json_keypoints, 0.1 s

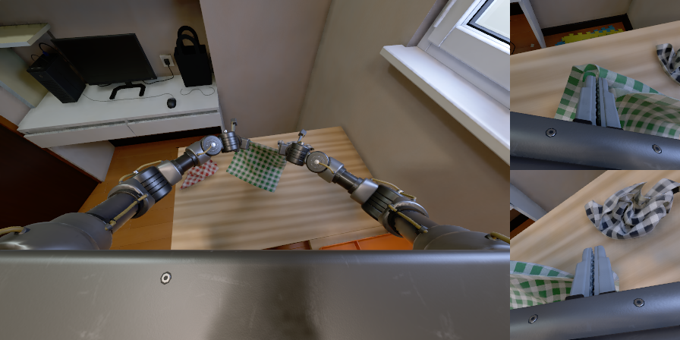R 648 -158 160, 70 0 -72, -14 -98 -14, 2. L 699 65 160, 67 -19 -72, -30 -95 -2, 2. Base. Head 0 58. Camera 119 0 815, 53 0 -85, 0 -100 0
{"right": {"points": [564.2, -158.4, 246.3, 649.3, -147.2, 161.7, 646.2, -168.7, 158.6]}, "left": {"points": [618.9, 87.4, 246.7, 695.8, 54.0, 160.2, 702.4, 75.0, 160.6]}, "base": [0.0, 0.0, 0.000], "head": [0.000, 1.014]}

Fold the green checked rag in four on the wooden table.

{"right": {"points": [564.4, -158.8, 246.8, 649.5, -146.5, 162.3, 646.3, -170.0, 159.0]}, "left": {"points": [618.2, 87.2, 247.4, 694.8, 53.0, 160.7, 701.9, 75.9, 161.3]}}
